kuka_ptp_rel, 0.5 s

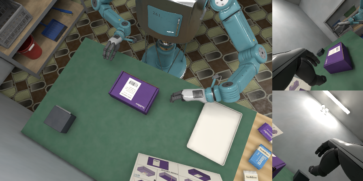R joints 13 47 -51 137 -71 -65 90, 460 -189 1010, 93 0 -37, 37 -3 93, 44, tips 15 17 124, 21 76 125, 4 77 125. L joints 51 54 -28 95 106 -63 -44, 539 235 1031, 20 -39 -90, -40 80 -44, 45, tips 15 -17 124, 21 -77 125, 4 -77 125. Torso joints 291. Base. Camera 790 201 1847, -25 -20 -95, -41 91 -8

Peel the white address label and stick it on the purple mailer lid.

R: PTP_REL {A1 -0.04, A2 0.38, A3 0.30, A4 0.16, A5 0.27, A6 0.07, A7 0.15}
R: GRIP(44.9)
L: PTP_REL {A1 -0.17, A2 0.21, A3 0.20, A4 0.10, A5 0.18, A6 -0.06, A7 -0.10}
L: GRIP(45.5)
